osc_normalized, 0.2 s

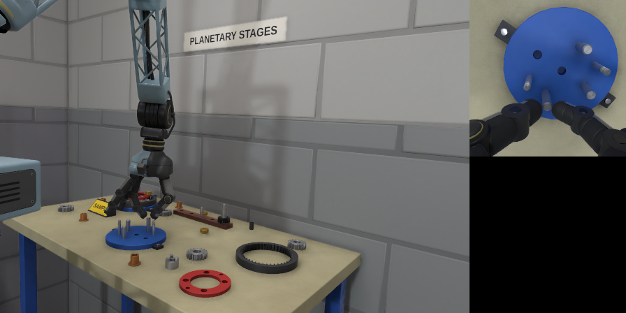R 598 -47 73, -1 5 -100, -20 98 5, 10, tips 0 -18 174, 30 103 173, 0 15 177, -30 97 175. Base. Camera -239 -569 348, 94 31 -11, 32 -95 5

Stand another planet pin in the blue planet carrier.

[0.000, -0.010, 0.036, 0.000, 0.000, 0.000, 0.82, 0.000, 0.000, 0.000, 0.000, 0.049, -0.035, 0.000, 0.006, 0.007, 0.000, 0.061, -0.031, 0.000, 0.000, 0.000]
